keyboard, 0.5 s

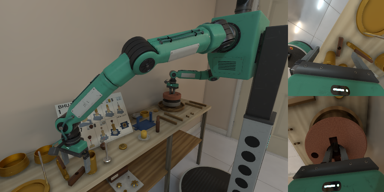R 280 416 1354, 0 100 -1, -70 0 72, 25. L -291 468 493, 1 100 0, -93 1 37, 110. Base. Camera 550, 0 30 95, 100 0 0

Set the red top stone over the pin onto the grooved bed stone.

R> f29 z27
